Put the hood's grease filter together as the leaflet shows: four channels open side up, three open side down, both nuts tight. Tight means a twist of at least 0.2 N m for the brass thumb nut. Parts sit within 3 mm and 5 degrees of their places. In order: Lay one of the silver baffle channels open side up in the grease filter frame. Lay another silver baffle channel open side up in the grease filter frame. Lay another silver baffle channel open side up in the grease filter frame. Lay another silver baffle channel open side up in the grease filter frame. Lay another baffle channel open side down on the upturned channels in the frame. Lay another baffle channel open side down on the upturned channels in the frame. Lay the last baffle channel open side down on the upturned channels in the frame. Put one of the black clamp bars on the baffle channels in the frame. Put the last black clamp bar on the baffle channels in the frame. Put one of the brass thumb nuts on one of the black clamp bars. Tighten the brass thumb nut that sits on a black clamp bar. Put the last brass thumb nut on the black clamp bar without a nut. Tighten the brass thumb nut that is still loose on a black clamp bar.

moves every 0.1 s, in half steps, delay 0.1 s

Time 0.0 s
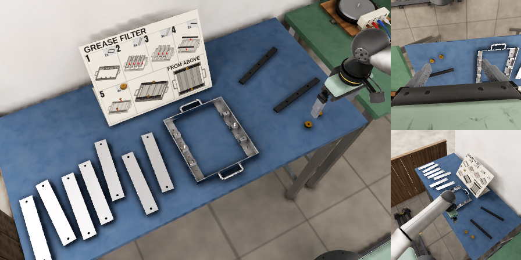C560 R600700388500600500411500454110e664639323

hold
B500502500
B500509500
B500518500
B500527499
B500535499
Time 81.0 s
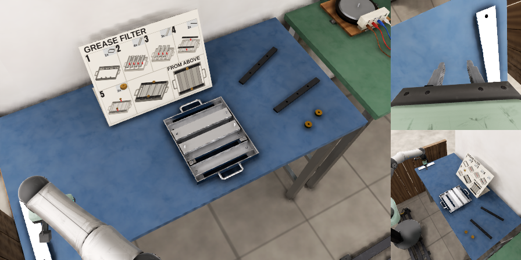C560 R410762323500600500404500473047e483680273

R424520445498472500500
R439536454500480500500
R461536472500490500500
R481528486500496502500
R494516497
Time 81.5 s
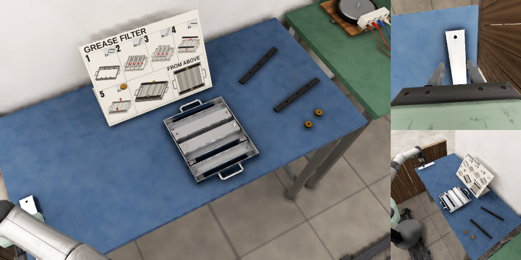C560 R394769312500600500411500455047e473695270

R498510498
hold
R500502500
hold
R500500500
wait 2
R500510500
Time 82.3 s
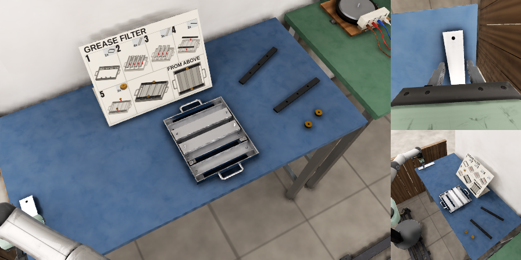C560 R394771311499600500411499454047e473696270

R500522498500498498500
R500528498
R500526500500500500500
R500518500
R500510500
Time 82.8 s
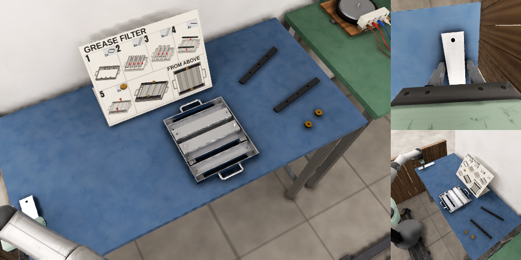C560 R394776311500600500411500454047e472699270

hold
hold
R500500500500500500460
R500500500500500500460
R500500500500500500460
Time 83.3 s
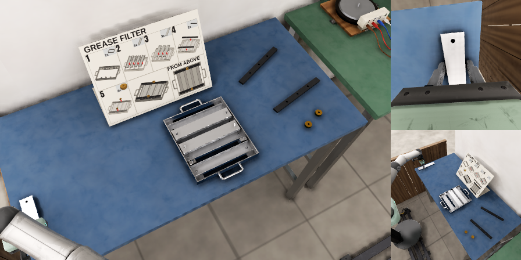C560 R394777311500600500411500454045e472699270

R500500500500500500490
R500496500500500500490
R500484502500504500490
R500464502500510500500
R509440507500520500500
R523424514500526500500
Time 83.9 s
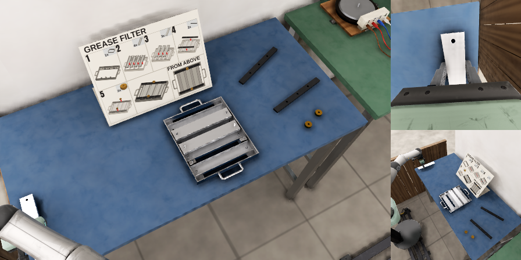C560 R394774311500600500410500457039e472698270

R553442531500530500500
R577472547500532500500
R590492554500532500500
R592498553500530500500
R592500553500530500500
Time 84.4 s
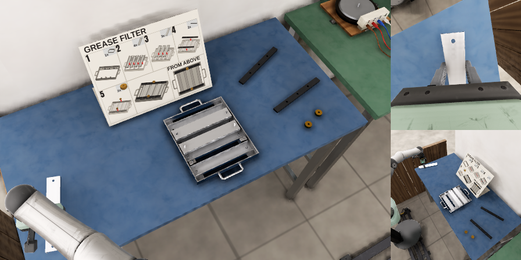C560 R409762321500600500401500484039e482680271

R592500555500530498500
R594500555500530498500
R592500553500530500500
R592500555502530500500e531476509
R592500555500530498500
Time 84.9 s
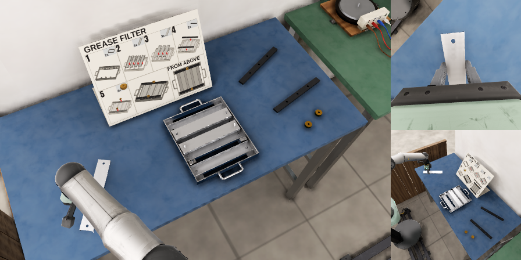C560 R435762335500600499401500513039e493669275

R592500553500530500500
R594500555500530500500
R592498555500530500500
R592500555500530498500
R592500555502530498500
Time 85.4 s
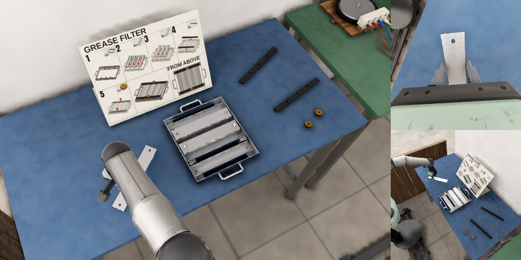C560 R460762350500600500409500541039e502665280

R592500555502530500500
R592500553500530500500
R592500555500530500500
R590500556500530500500
R592500555500530500500
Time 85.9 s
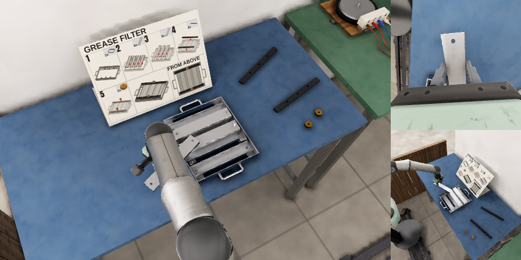C560 R486762366500600500424500566039e511665287

R592500555500530500500
R590502554502530500500
R585506548502528498500
R573508543500524498500
R549508529500516500500
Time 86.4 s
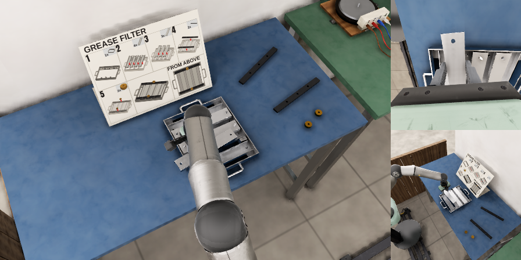C560 R511763380500600500446500584039e519669297

R530508517502508500500
R515504509502504500500
R507504505500502500500
hold
hold
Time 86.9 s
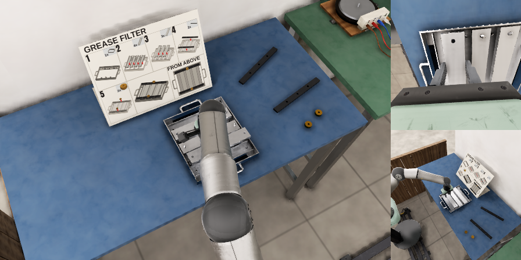C560 R519765385500600500454500589039e522672301

R500498500
hold
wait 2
R500514500500502498500
R500526500
R500528502
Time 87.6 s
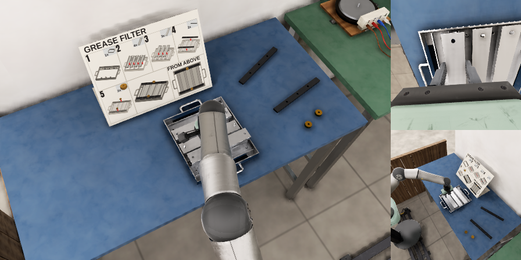C560 R519767385501600500454500589039e521673301

R500522500
R500518500
R500516500
R500516500
R500516500
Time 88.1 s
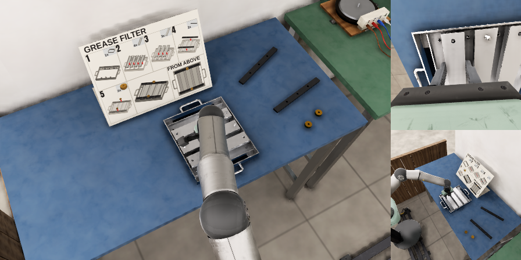C560 R519773385501600500454500589039e521675303

R500510500
hold
hold
R500500500500500500514
R500500500500500500508
hold
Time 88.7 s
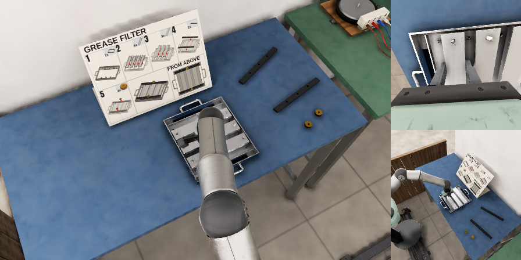C560 R519775385501600500454500589051e521676304

hold
R500498500
R500488500
R498472502
R492450505500496500500
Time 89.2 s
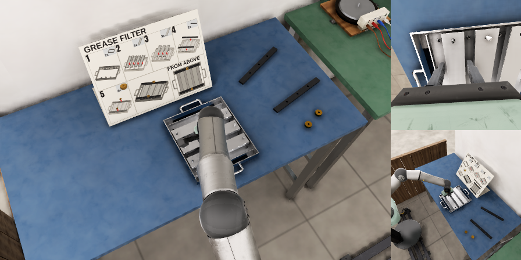C560 R519773385501600500454500589047e521676303

R483436514500494500483
R459454530500486500500
R436482546500478500500
R436500546498478500500
R449500537498482502500
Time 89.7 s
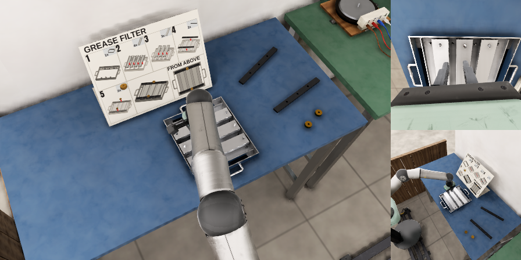C560 R508762393501600500443500582030e520679305

R468500525500488502500
R479500514
R489500509502496500500
R494500505
R496500502
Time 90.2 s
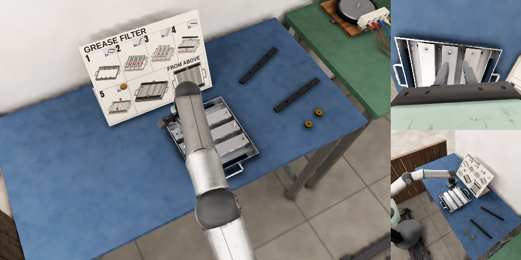C560 R502762398500600500437500577030e519688310

hold
hold
hold
B500499500
B500495500
B500488500
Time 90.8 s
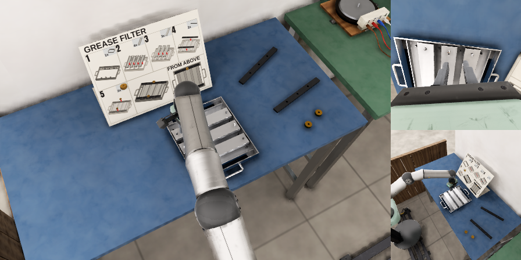C560 R502762398500600500437500577030e519689311

B501479500
B501471500
B500464499
B500457499
B501450500
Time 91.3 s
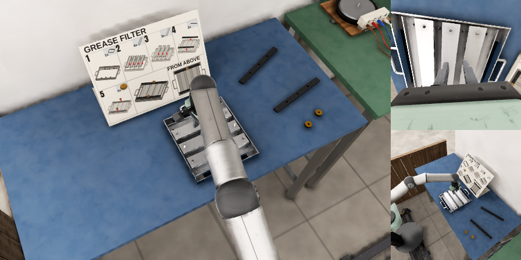C560 R515762405500600500437500577030e530689317

B501444500
B501439499
B501436499
B501433499
B502432499
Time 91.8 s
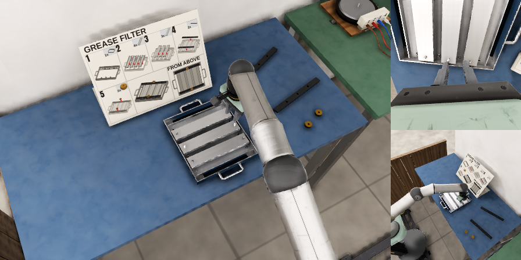C560 R544762421500600500437500578030e558689331

B502431500
B501431500
B501433499
B501435499
B501439499
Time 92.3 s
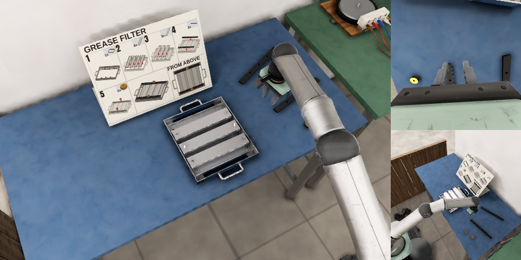C560 R578762439500600500437500578030e592689349

B502443499
B501448500
B500454500
B501461500
B501469499
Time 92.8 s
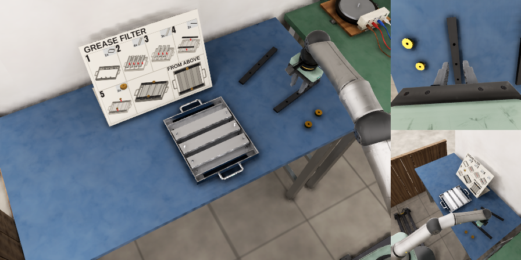C560 R605762452500600500437500578030e619689363

B501477500
B501485500
B500493500
hold
hold
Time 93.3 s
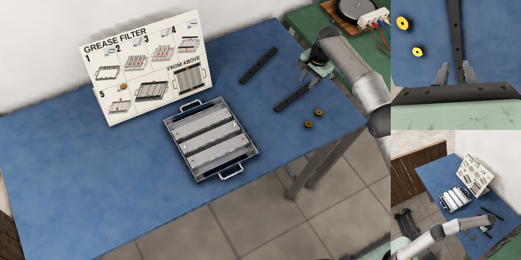C560 R613762456500600500437500578030e629689369

hold
hold
hold
R494512499
R487528495
R481548492500498500500
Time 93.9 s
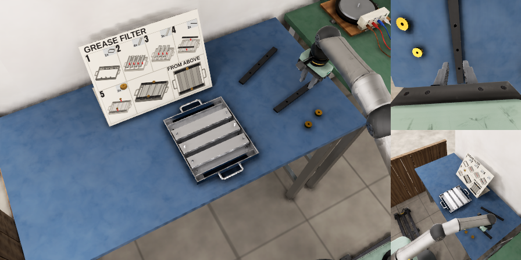C560 R612763456500600500437500578030e629689368

R479560490
R485556493
R494542499
R500524500
R500512500500500500470
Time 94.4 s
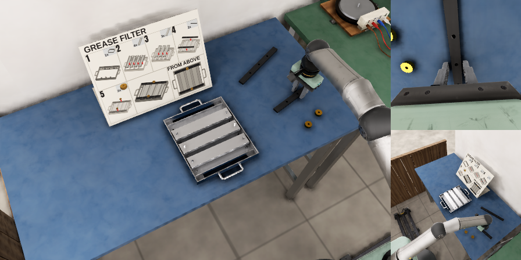C560 R608776455500600500437500577030e626693369

hold
hold
hold
R500498500
R500486500500496500500
R498468500500492500500
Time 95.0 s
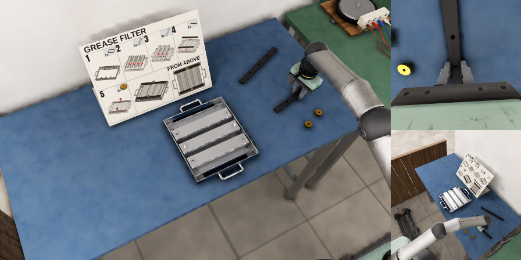C560 R608777454500600500436500577021e626694369

R493440495500482500500
R485424485500472500500
R462436465500464500500
R440462446498456500500
R429484435498454500500
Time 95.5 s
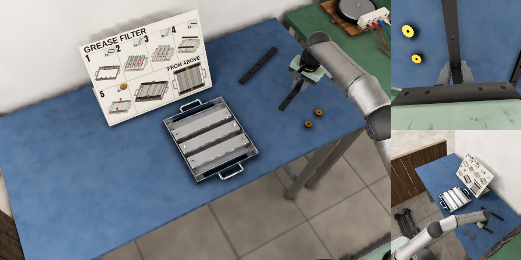C560 R602762449500600500419500559021e625685365

R427494433500454500500
R425500433500456500500
R423500431500456500500
R425500431500456500500
R427500431500456500500
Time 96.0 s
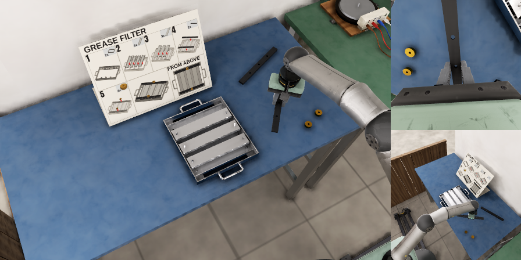C560 R581761431500600500402500519021e618675353

R425500431500456500500
R425498433500456500500
R425500433498456500500
R427500435498456500500
R436500440500460500500
